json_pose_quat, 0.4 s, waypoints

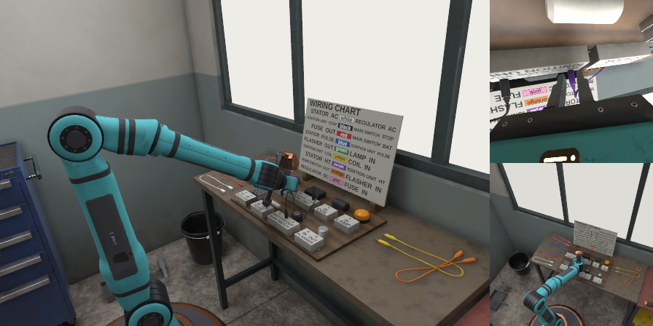R 558 -340 58, 81 -15 -57, 19 98 0, 20. Base. Camera -547 -692 658, 83 40 -39, 40 -91 -10
{"arm": {"position": [0.558, -0.340, 0.058], "rotation": [0.461, 0.085, 0.882, -0.043], "gripper": 0.020}, "base": [0.000, 0.000, 0.000]}

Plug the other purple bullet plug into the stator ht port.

{"arm": {"position": [0.544, -0.324, 0.123], "rotation": [0.413, 0.087, 0.906, -0.038]}}
